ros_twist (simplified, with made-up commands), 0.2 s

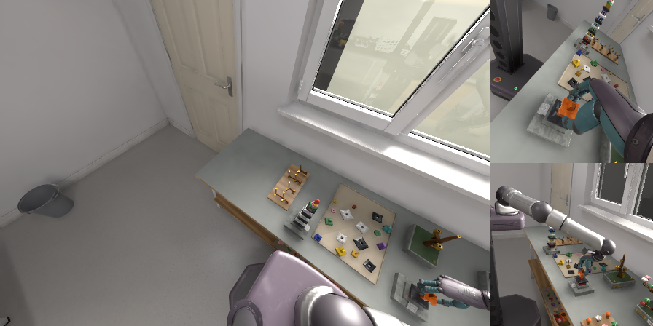R 411 -395 115, -17 1 -99, 2 100 1, 34, tips 14 22 124, 23 72 125, 6 72 125, -10 43 56, -22 42 51. Base. Camera 1 196 933, 47 37 -80, 61 -79 0

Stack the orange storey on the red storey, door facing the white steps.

twist: {linear: {x: -0.004, y: 0.000, z: -0.061}, angular: {x: 0.03, y: -0.03, z: -0.05}}
gripper: {position: 0.020}
thumb: {thumb_x: 0.000, thumb_y: 0.000, thumb_z: 0.000}
index: {index_x: 0.000, index_y: 0.000, index_z: 0.000}
middle: {middle_x: 0.000, middle_y: 0.000, middle_z: 0.000}
ring: {ring_x: 0.000, ring_y: 0.000, ring_z: 0.000}
little: {little_x: 0.000, little_y: 0.000, little_z: 0.000}
cmd_vel: {linear: {x: 0.000, y: 0.000}, angular: {z: 0.00}}
